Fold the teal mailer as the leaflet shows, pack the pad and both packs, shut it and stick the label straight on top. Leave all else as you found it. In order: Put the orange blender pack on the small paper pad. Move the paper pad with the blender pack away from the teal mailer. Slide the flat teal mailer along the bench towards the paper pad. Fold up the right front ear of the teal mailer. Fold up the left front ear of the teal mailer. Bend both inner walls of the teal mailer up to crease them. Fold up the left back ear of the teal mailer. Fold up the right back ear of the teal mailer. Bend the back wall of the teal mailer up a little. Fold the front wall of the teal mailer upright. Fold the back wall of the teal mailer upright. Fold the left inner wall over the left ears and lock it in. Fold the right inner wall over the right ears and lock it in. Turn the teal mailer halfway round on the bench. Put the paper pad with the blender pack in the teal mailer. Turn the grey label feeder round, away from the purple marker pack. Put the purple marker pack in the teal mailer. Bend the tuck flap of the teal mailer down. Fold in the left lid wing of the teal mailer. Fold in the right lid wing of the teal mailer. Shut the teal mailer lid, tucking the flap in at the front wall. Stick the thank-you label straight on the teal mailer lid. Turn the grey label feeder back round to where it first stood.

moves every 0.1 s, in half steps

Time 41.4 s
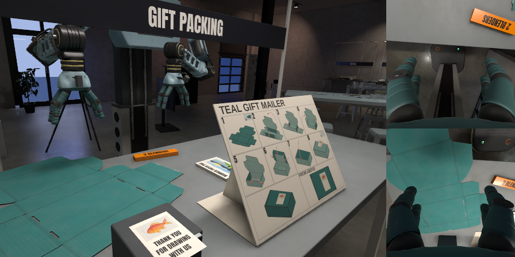C515 R415545428500600500573500568111t519434631i519566631m481566631r481434631e364497484 L481547506500600500427500432112t519566631i519434631m481434631r481566631e515512571

R499498503 L499500503
R499504503 L499504503
R499516503e500518500 L499516503e500518500
R499534503e500536500 L499534503e500536500
R499550503e500552500 L502552503e500552500
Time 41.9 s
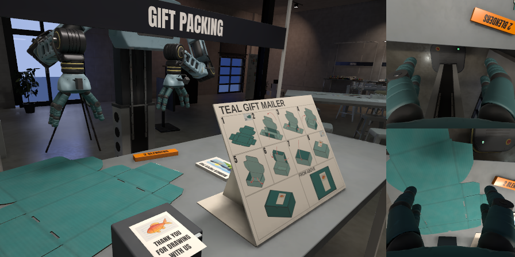C515 R415548428500600500573500568111t519434631i519566631m481566631r481434631e364499484 L481549506500600500427500432112t519566631i519434631m481434631r481566631e515515572

R501562502e500556500 L501564502e499556503
R501562502e500556500 L501564502e499556503
R501556502e500554500 L499558503e500554500
R499552503e500554500 L499554503e500554500
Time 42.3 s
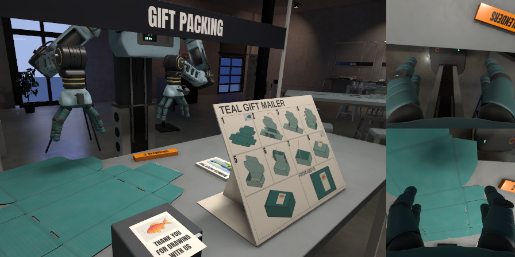C515 R415559427500600500573500568111t519434631i519566631m481566631r481434631e364509484 L481560506500600500427500432112t519566631i519434631m481434631r481566631e515524572

R499550503e500554500 L499550503e500552500
R499542503e499552498 L499542503e501552497
Re499538498 L499524503e499538496
hold
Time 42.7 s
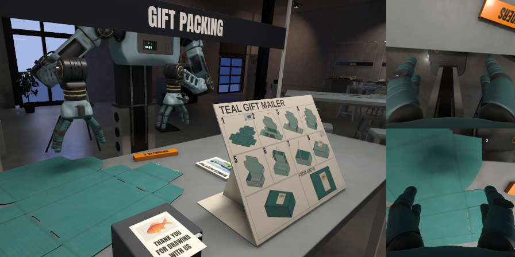C515 R415566427500600500573500568111t519434631i519566631m481566631r481434631e364517484 L481568506500600500427500432112t519566631i519434631m481434631r481566631e515533572

R499500503
hold
hold
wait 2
R501498502
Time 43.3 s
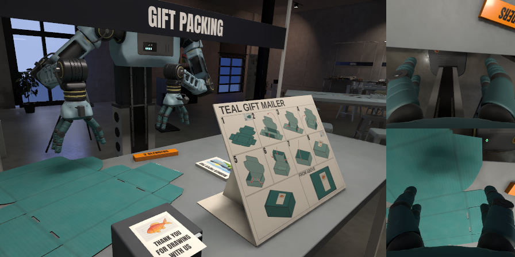C515 R415567427500600500573500568111t519434631i519566631m481566631r481434631e364518484 L481568506500600500427500432112t519566631i519434631m481434631r481566631e515534571

Re499510496 L501498502e501512494
Re498520494 Le502522492
R499496503e497530492 Le501532487
Re499534491 Le508532483
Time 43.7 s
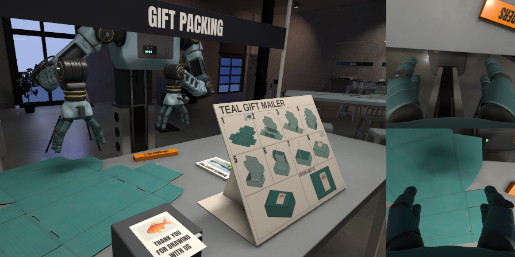C515 R415566427500600500573500568111t519434631i519566631m481566631r481434631e364521483 L481568506500600500427500432112t519566631i519434631m481434631r481566631e515536570

R501498504e499536491 Le525524476
Re499534491 L499500503e538514470
Re499528491 Le539506472
R501500502
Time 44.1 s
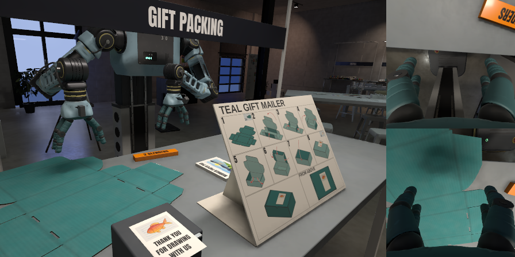C515 R415566428500600500573500568111t519434631i519566631m481566631r481434631e364526482 L481568506500600500427500432112t519566631i519434631m481434631r481566631e520540566

hold
hold
hold
R514502514502512506500t500507500i500493500m500493500r500507500e502496484 L518502505
R532504526504524509500t500512500i500488500m500488500r500512500e504490471 L541500506
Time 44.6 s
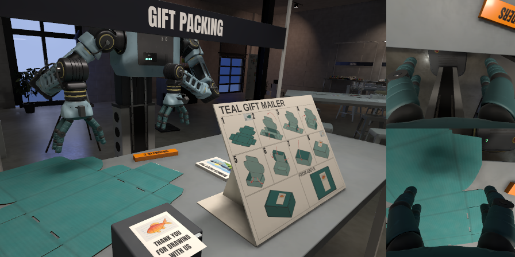C515 R415567428500600500573500568111t519434631i519566631m481566631r481434631e364527481 L481568506500600500427500432112t519566631i519434631m481434631r481566631e522540565

R549504544505540511500t500511500i500489500m500489500r500511500e506484462 L575500512
R559502555504550509500t500511499i500489499m500489499r500511499e507480464 L605500516e560482546
R565502567502562506500t500511500i500489500m500489500r500511500e506480467 L629500519e570474557
R569502577501568504500t500510500i500489500m500489500r500511500e509480467 L642500520e569468562
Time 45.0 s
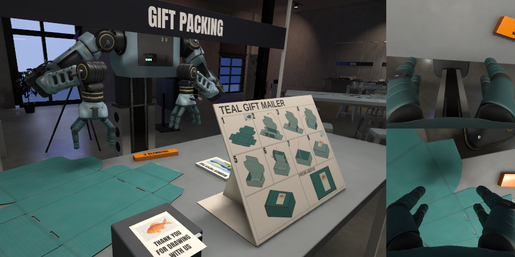C515 R423567435494600503587504549086t519449631i519552631m481552631r481448631e365524475 L494568508500600500427500432112t519566631i519434631m481434631r481566631e531538572

R573502583498576501500t500505501e512484468 L646498520e563468561
R576502588497580499500t500517499i500474498m500474498r500526498e519490468 L646498520e557466560
R578502590498584497500t500504500i500494500m500494500r500506500e527498472 L646498520e551464555
R579500592497586495500t500516498i500476496m500476496r500524496e535508474 L646500520e545462552
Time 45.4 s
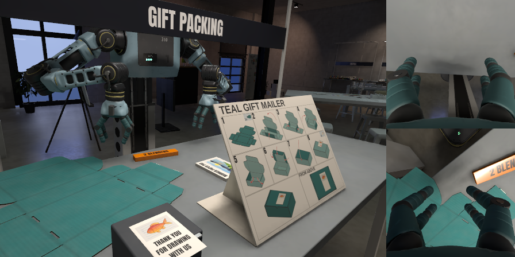C515 R437568450494600504600506500051t519465631i519532631m481532631r481468631e368522469 L522568511499600500427500432112t519566631i519434631m481434631r481566631e541532583

R577500593495588496500t500493500i500510500m500510500r500490500e545516477 L647500521
R577500593495588496500e555524478 L644500521
R578500590495588496500e564528481 L642498520499498498500
R575500587495588496500e570530482 L630498518
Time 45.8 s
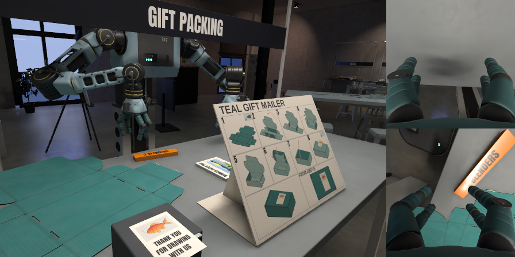C515 R450568465497600503587504451064t519459631i519539631m481539631r481461631e377526466 L547568514499600500427500432112t519566631i519434631m481434631r481566631e547526590

R573500583495586496500e576528485 L607498515
R567500578495580496500e576526487 L574498513
R544500555495556496500e555516492 L541498506
R522500529498530497500
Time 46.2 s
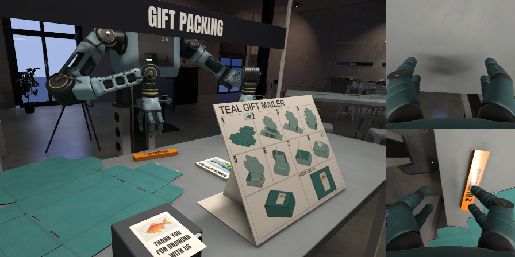C515 R461569477499600500558501419067t519458631i519542631m481542631r481458631e389530464 L562568516499600500427499431112t519566631i519434631m481434631r481566631e550522591

hold
hold
hold
hold
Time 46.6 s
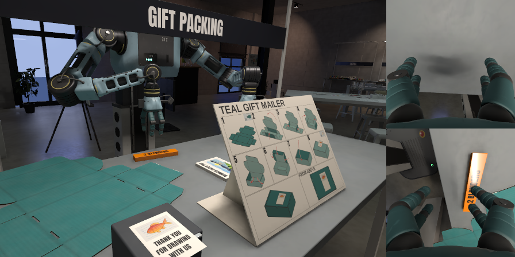C515 R463569479500600500552500414067t519458631i519542631m481542631r481458631e390530463 L563568516500600500427500431112t519566631i519434631m481434631r481566631e550522591

hold
hold
L497498502
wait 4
R499498503
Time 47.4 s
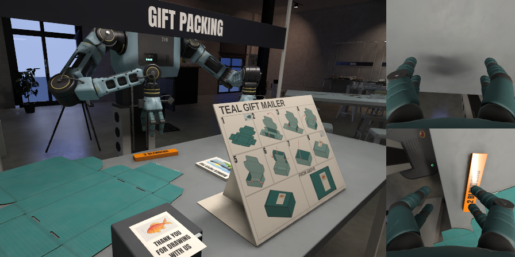C515 R463569479500600500552500414067t519458631i519542631m481542631r481458631e390530463 L563568516500600500427500431112t519566631i519434631m481434631r481566631e550522592

Re505508497 L499498503e501506497
Re507516496 Le503512498
R498498501e510524493 Le505520497
Re512528492 Le506522494
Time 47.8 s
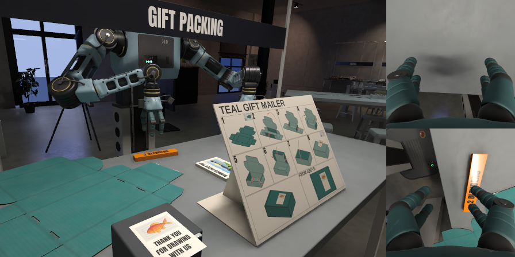C515 R463569479500600500552500414067t519458631i519542631m481542631r481458631e390532463 L563568517500600500427500431112t519566631i519434631m481434631r481566631e550524592

Re514534493 Le507526493
Re516540492 L498496501e509530492
Re520544491 Le508534490
Re522540483 Le509538489
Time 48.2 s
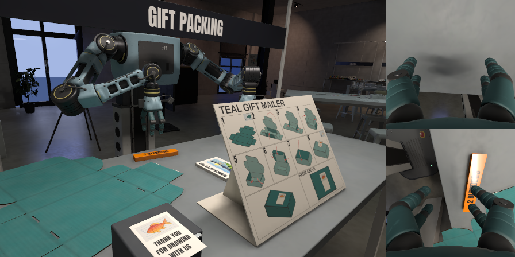C515 R463568479500600500552500415067t519458631i519542631m481542631r481458631e393539462 L563568517500600500427500431112t519566631i519434631m481434631r481566631e552529591

Re523528473 Le508538487
Re520516462 Le508538487
Re519508461 Le509538484
Re518506462 Le509538484
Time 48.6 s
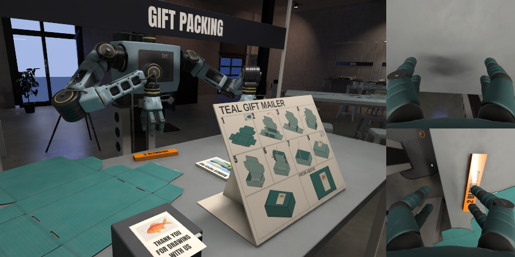C515 R463568479500600499552499415067t519458631i519542631m481542631r481458631e396542456 L563568517500600500427500431112t519566631i519434631m481434631r481566631e553535589

Re518506466 Le509536484
Re516506470 Le507534486
Re515506476 L500500500e508526487
Re511506481 Le510518491
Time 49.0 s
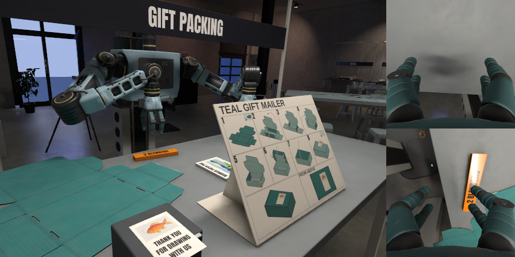C515 R463568479500600499552499414067t519458631i519542631m481542631r481458631e399543451 L563568517500600500427500431112t519566631i519434631m481434631r481566631e555541587

R498502501e509506484 Le511508495
Re507504488 L498500501
hold
hold
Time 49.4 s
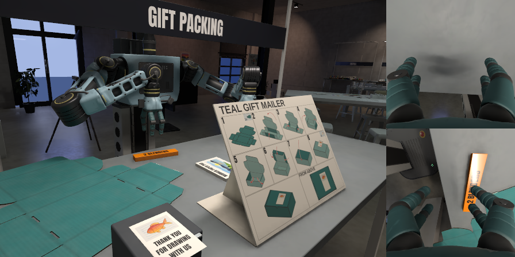C515 R463569479500600500552500415067t519458631i519542631m481542631r481458631e400544449 L563568517500600500427500431112t519566631i519434631m481434631r481566631e556543587

hold
hold
B502500499
B512500494
R500500500 B525499488
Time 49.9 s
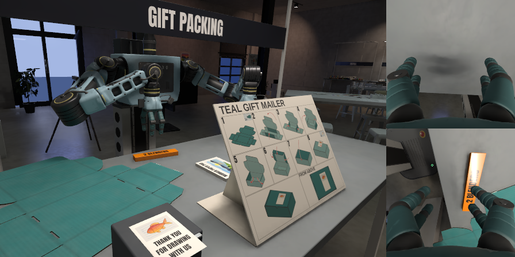C515 R463568478500600499551499414067t519458631i519542631m481542631r481458631e400544448 L564567514500600499426500432112t519566631i519434631m481434631r481566631e557543585

B536498482
B539498481
B533499484
B519500491
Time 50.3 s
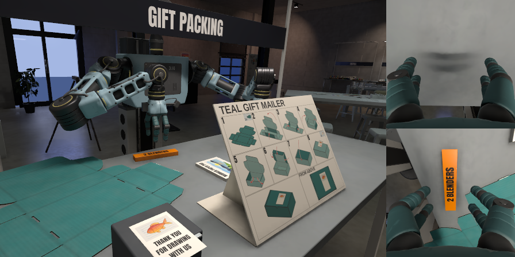C515 R470569464500600500547500412067t519458631i519542631m481542631r481458631e404544439 L572568495500600500423500436112t519566631i519434631m481434631r481566631e567543568

hold
hold
hold
hold
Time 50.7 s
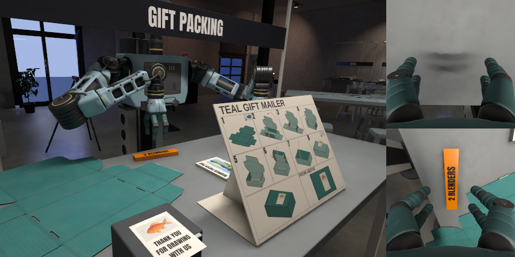C515 R468568465500600499547499412067t519458631i519542631m481542631r481458631e404544438 L571567497500600500423500436112t519566631i519434631m481434631r481566631e568543567

hold
hold
hold
R498500504
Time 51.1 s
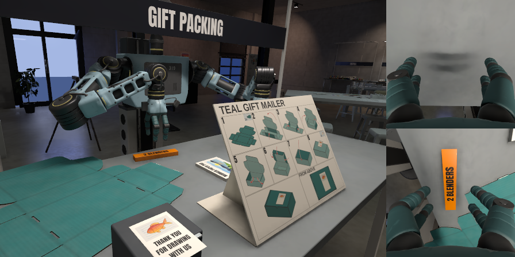C515 R469569465500600500547500412067t519458631i519542631m481542631r481458631e404544438 L571568496500600500423500436112t519566631i519434631m481434631r481566631e568543566

R499512503e493492497
R499530503e483486497
R498554504e473480496
R498574504e469490501
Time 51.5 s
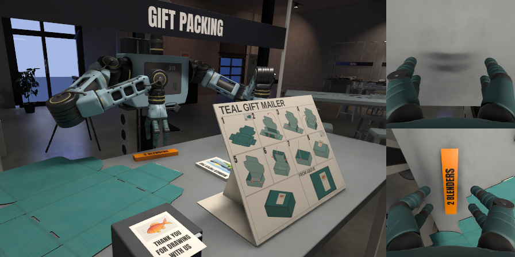C515 R469575465500600500547500412067t519458631i519542631m481542631r481458631e402542437 L571568496500600500423500436112t519566631i519434631m481434631r481566631e568543566

R496578505
R497572502
R497552502
R498532501
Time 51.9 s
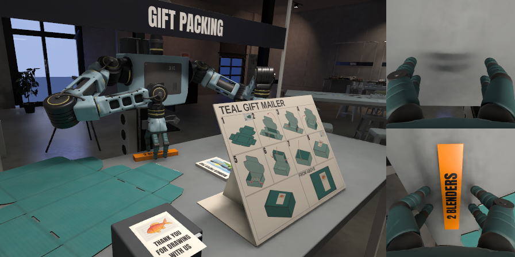C515 R469586465500600500547500412067t519458631i519542631m481542631r481458631e399543439 L571568496500600500423500436112t519566631i519434631m481434631r481566631e568543566

R499514503
hold
hold
R498500501t500506500i500494500m500494500r500506500
Rt500512500i500488500m500488500r500512500
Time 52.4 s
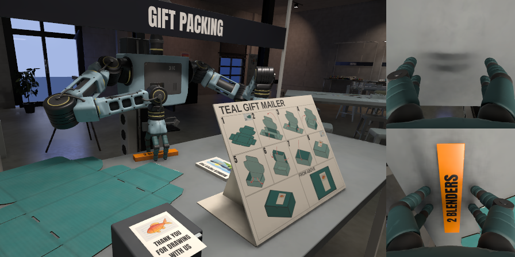C515 R469587465500600500547500412067t519458631i519542631m481542631r481458631e398544439 L571568496500600500423500436112t519566631i519434631m481434631r481566631e568543566

Rt500512500i500488500m500488500r500512500
Rt500512500i500488500m500488500r500512500
Rt500511500i500488500m500488500r500512500
Rt500503499i500495499m500495499r500505499
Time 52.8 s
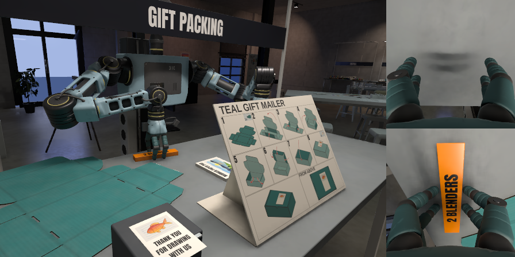C515 R469588465500600500547500412036t519475631i519527631m481527631r481473631e398544439 L571568496500600500423500436112t519566631i519434631m481434631r481566631e568543566

Rt500507498i500490497m500490497r500510497
Rt500510497i500486496m500486496r500514496
hold
Rt500508498
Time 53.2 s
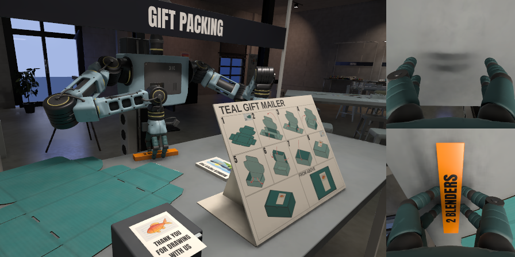C515 R469588465500600500547500412029t519478630i519523630m481523630r481478630e398544439 L571568496500600500423500436112t519566631i519434631m481434631r481566631e568543566

hold
Rr500511497
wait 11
R498496501
R498490501
R498478501
R498466501
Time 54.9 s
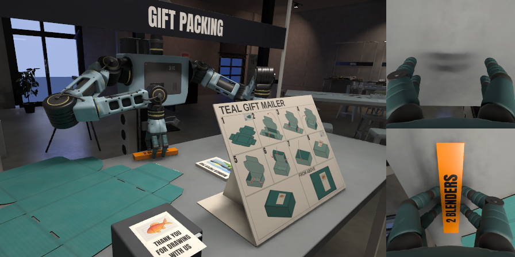C515 R469586465500600500547500412028t519478630i519523630m481523631r481478630e398544439 L571568496500600500423500436112t519566631i519434631m481434631r481566631e568543566

R501454502
R499448503500498500500e514476486
R498460501
R498476501
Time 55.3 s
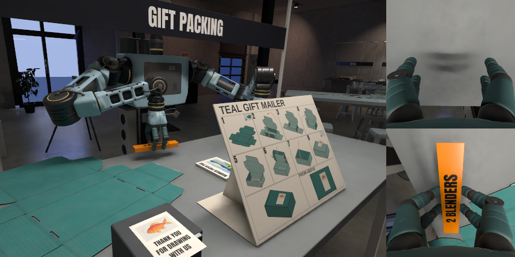C515 R469578465500600500547499412028t519478630i519523631m481523631r481478630e400540437 L571568496500600500423500436112t519566631i519434631m481434631r481566631e568543566

R498492501
hold
hold
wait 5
R514498495500512500500e516494494
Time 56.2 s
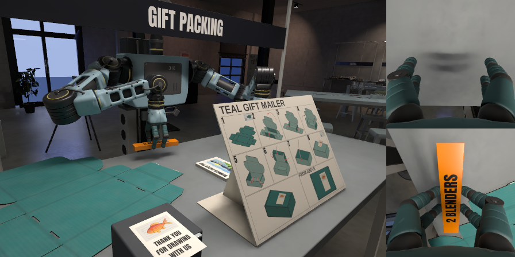C515 R469578465500600500547500412028t519478630i519523631m481523631r481478630e400540437 L571568496500600500423500436112t519566631i519434631m481434631r481566631e568543566

R534498489500526500500e531490489
R567498474500548500500e561484483
R595498462500564500500e584486485
R619498451500580500500e601492490
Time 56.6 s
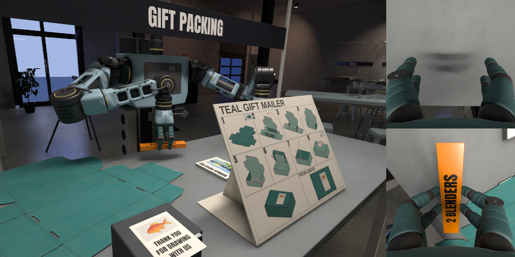C515 R478577462499600500526500403028t519478630i519523631m481523631r481478630e409538434 L571568496500600500423500436112t519566631i519434631m481434631r481566631e568543566

R630496446499588498500e609482494
R635496446499592498500e612482502
R635494446498592497500e612482512
R635496446498592497500
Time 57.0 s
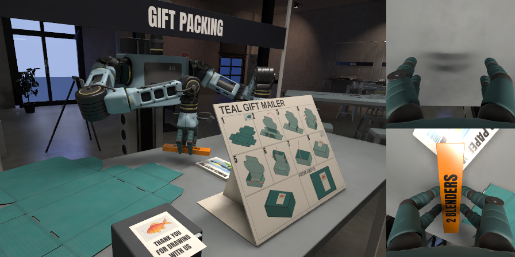C515 R501577452499600501474501403028t519478630i519523631m481523631r481478630e428535435 L571568496500600500423500436112t519566631i519434631m481434631r481566631e568543566

R630498446498590497500
R617508452498582497500
R599516460496570498500
R566530473496548498500
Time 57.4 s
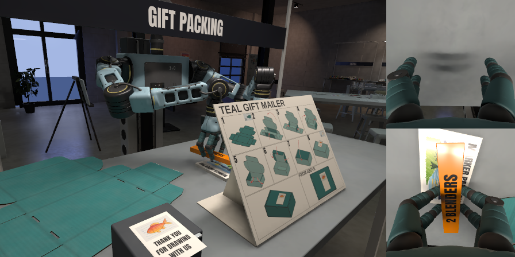C515 R522578444499600501431500427028t519478630i519523631m481523631r481478630e446534441 L571568496500600500423500436112t519566631i519434631m481434631r481566631e568543566

R538538484498528497500
R513534494
R503524498t500505499i500491498m500491498r500508498
R498512501t500502499i500497499m500497499r500503499
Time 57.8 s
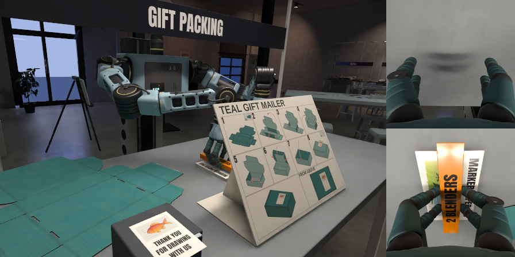C515 R527584442500600500423500436029t519478630i519523631m481523631r481478630e450535444 L571568496500600500423500436112t519566631i519434631m481434631r481566631e568543567

Rt500499500i500501500m500501500r500499500
Rt500497500i500503500m500503500r500497500
Rt500495500i500505500m500505500r500495500
Rt500487500i500513500m500513500r500486500
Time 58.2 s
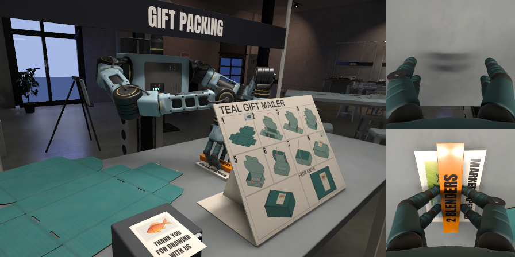C515 R527585442500600500423500436035t519475630i519526631m481526631r481475631e450536444 L571568496500600500423500436112t519566631i519434631m481434631r481566631e568543567

Ri500511500m500511500r500489500
hold
Ri500503500m500503500
hold
hold
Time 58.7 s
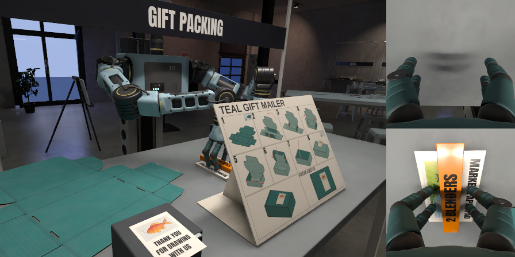C515 R527585442500600500423500436056t519463630i519536631m481536631r481464631e450536444 L571568496500600500423500436112t519566631i519434631m481434631r481566631e568543566

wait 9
R497498499
R497488499
R497476499
R498458501
R498446501
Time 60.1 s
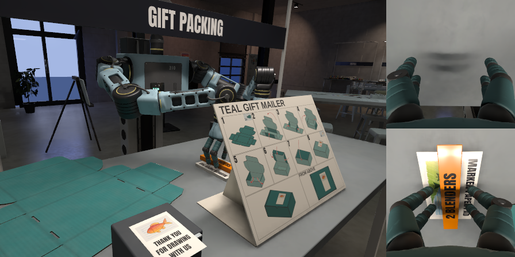C515 R527581442500600500423500436056t519463630i519536631m481536631r481464631e450534443 L571568496500600500423500436112t519566631i519434631m481434631r481566631e568543566

R497446502
R496456501t500505500i500495500m500495500r500505500e506476494 L496498498
R483472500 L488498489
R464480497500498500500i500495500m500495500 L476500475e502490477
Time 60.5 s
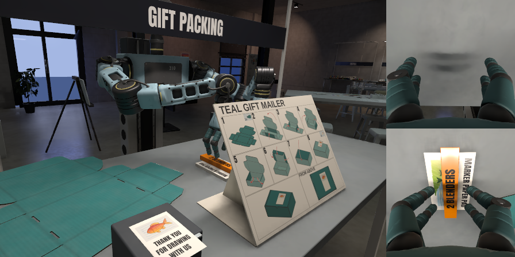C515 R527574442500600500423500436050t519467630i519533631m481533631r481467631e450531442 L571568495500600500423500436112t519566631i519434631m481434631r481566631e568543566

R433482494498494501500t500504500i500495500m500495500r500505500 L458500451e505474461
R407478490497490499500t500504500i500495500m500495500r500505500 L441502431e505460443
R386476488497488499500t500501500i500499500m500499500r500501500 L426502415e500452425
R375472486499488498500t500504500i500493499m500493499r500506499e385492462 L420502407e492448416
